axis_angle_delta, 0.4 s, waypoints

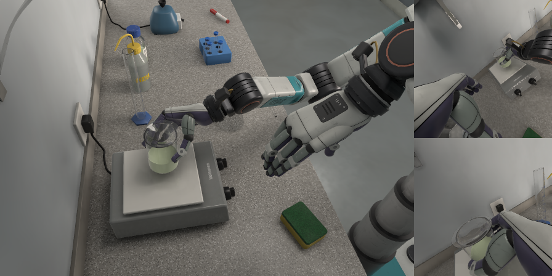R 711 -88 173, 58 65 -50, 75 -66 0, 63, tips 15 8 123, 21 86 123, 4 86 123, -13 83 119, -28 80 107. L 475 63 291, 0 0 -100, -100 0 0, 93, tips 15 10 122, 21 -103 119, 4 -105 123, -13 -106 119, -28 -102 98. Camera 691 364 705, -12 -66 -75, -99 17 1

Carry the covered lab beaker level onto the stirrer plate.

right position: 1.2 1.8 -1.9; rotation: 0.01 0.01 -1.00 6.4; gripper: 4.9; thumb: 0.2 1.9 -0.3; index: 0.0 -1.0 0.0; middle: 0.0 -0.8 -0.1; ring: 0.0 -0.4 0.0; little: 0.0 0.1 0.0
left position: 0.0 0.0 0.0
